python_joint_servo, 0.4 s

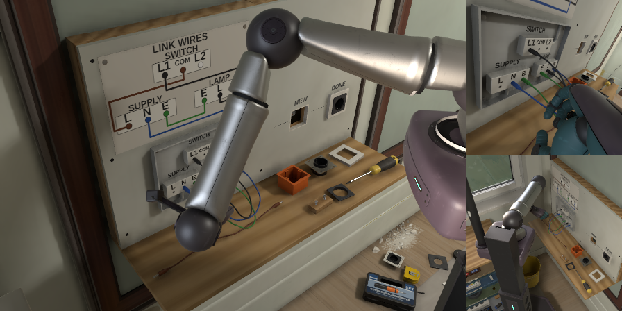R joints 8 84 37 81 84 -91 9, 554 -31 126, 31 -35 -88, -33 -91 25, 8, tips 18 30 107, 18 63 108, 6 44 74, -10 40 66, -21 39 60. Torso joints 956. Base. Camera 381 666 802, 11 -81 -57, -99 -14 0
arm.servo_j([0.132, 1.468, 0.637, 1.420, 1.468, -1.583, 0.154])
arm.gripper.move(0.008)
arm.move_thumb(0.018, 0.030, 0.107)
arm.move_index(0.018, 0.063, 0.108)
arm.move_middle(0.006, 0.044, 0.074)
arm.move_ring(-0.010, 0.040, 0.066)
arm.move_little(-0.021, 0.039, 0.060)
torso.move(0.956)
base.move(0.000, 0.000, 0.000)

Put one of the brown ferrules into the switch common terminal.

arm.servo_j([0.154, 1.426, 0.577, 1.607, 1.210, -1.368, 0.148])
arm.move_index(0.018, 0.064, 0.108)
arm.move_middle(0.006, 0.044, 0.075)
